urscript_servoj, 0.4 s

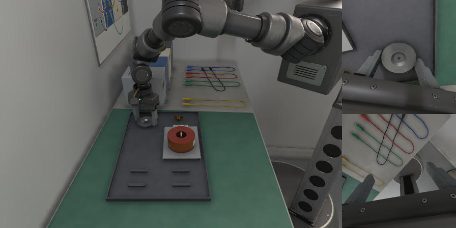R joints 148 -6 -133 101 -30 48 -158, 457 -4 274, 0 0 -100, 0 -100 0, 110. L joints -54 126 17 94 -46 17 50, 467 556 21, 0 0 -100, 96 29 0, 71. Torso joints 655. Base. Camera -141 1035 565, 58 -59 -56, -73 -69 -3
servoj([2.5840, -0.1102, -2.3130, 1.7593, -0.5158, 0.8455, -2.7628]) # right
rq_move(0) # right
servoj([-0.9452, 2.1905, 0.2950, 1.6364, -0.8098, 0.3024, 0.8687]) # left
rq_move(92) # left
set_torso([0.655])
set_base([0.000, 0.000, 0.0000])

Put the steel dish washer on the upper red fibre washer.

servoj([2.5845, -0.1094, -2.3127, 1.7609, -0.5157, 0.8446, -2.7624]) # right
servoj([-0.9251, 2.1908, 0.2906, 1.6416, -0.8216, 0.3091, 0.8674]) # left
rq_move(126) # left
